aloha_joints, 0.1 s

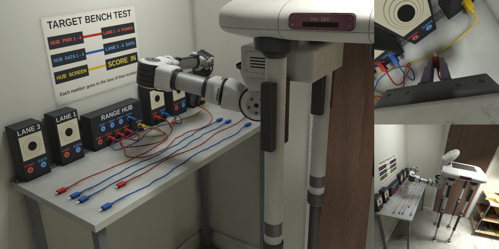R joints -21 101 93 108 -75 -73 -69, 732 -301 925, 41 -17 -90, -37 -93 0, 15. Torso joints 610. Base. Camera -333 999 1450, 61 -71 -35, -77 -63 -7
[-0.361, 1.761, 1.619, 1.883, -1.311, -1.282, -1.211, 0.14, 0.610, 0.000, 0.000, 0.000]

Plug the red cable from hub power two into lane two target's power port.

[-0.335, 1.758, 1.657, 1.834, -1.274, -1.323, -1.353, 0.00, 0.611, 0.000, 0.000, 0.000]
